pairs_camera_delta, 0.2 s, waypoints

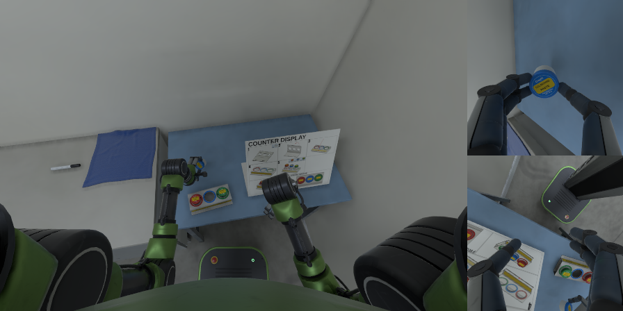R 169 192 726, -2 62 78, -72 54 -45, 78, tips 0 -48 146, 12 47 147, -12 47 147. L -171 50 929, 20 -29 94, 2 96 29, 38, tips 0 27 145, 12 -29 147, -12 -26 147. Base. Camera 910, 0 -51 -86

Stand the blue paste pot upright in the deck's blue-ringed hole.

R: position x=+0 y=+0 z=+0 grip=+1 thumb thumb_x=+0 thumb_y=+0 thumb_z=+0 index index_x=+0 index_y=+0 index_z=+0 middle middle_x=+0 middle_y=+0 middle_z=+0 | L: position x=+13 y=+26 z=-18 rotation rx=-8.6 ry=-1.5 rz=-20.1 grip=-15 thumb thumb_x=+0 thumb_y=-13 thumb_z=-3 index index_x=+0 index_y=+12 index_z=-3 middle middle_x=+0 middle_y=+10 middle_z=-2 | base forward=+0 left=+0 turn_left=+0.0
